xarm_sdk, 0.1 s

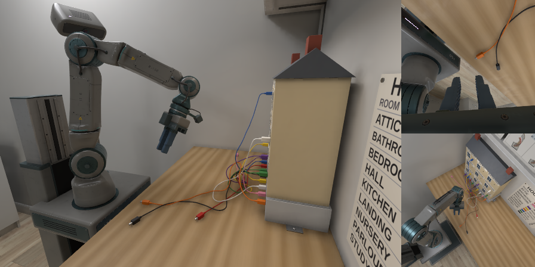R 350 41 1043, -31 -38 -87, 84 -55 -5, 23. Base. Camera 680 -521 1268, -31 91 -26, 95 32 -2
arm.set_servo_cartesian([349.9, 40.8, 1043.1, -176.5, 29.1, 58.5])
arm.set_gripper_position(176)
base.move(0.0, 0.0, 0.0)

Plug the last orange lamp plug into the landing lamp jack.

arm.set_servo_cartesian([352.4, 10.5, 1019.7, -176.1, 32.0, 43.7])
base.move(-0.1, 0.0, 0.0)
